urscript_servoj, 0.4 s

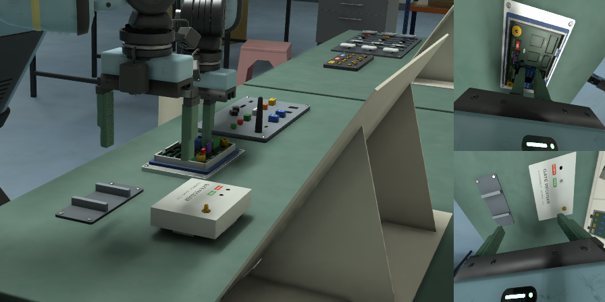R joints 133 39 -96 78 -83 92 -54, 610 -268 114, 1 0 -100, 100 5 1, 109. L joints 130 13 -102 84 -81 80 -18, 541 22 40, 0 -1 -100, -100 -5 0, 18. Torso joints 326. Base. Camera 1104 -1095 412, -39 87 -30, 90 43 5
servoj([2.3207, 0.6803, -1.6749, 1.3667, -1.4400, 1.6027, -0.9394]) # right
rq_move(1) # right
servoj([2.2672, 0.2252, -1.7830, 1.4635, -1.4218, 1.3933, -0.3086]) # left
rq_move(214) # left
set_torso([0.326])
set_base([0.000, 0.000, 0.0000])

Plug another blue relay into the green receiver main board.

servoj([2.3180, 0.6770, -1.6755, 1.3588, -1.4401, 1.6018, -0.9441]) # right
servoj([2.2599, 0.2182, -1.8077, 1.4549, -1.4224, 1.3677, -0.3132]) # left
rq_move(255) # left
set_base([0.000, 0.000, -0.0002])
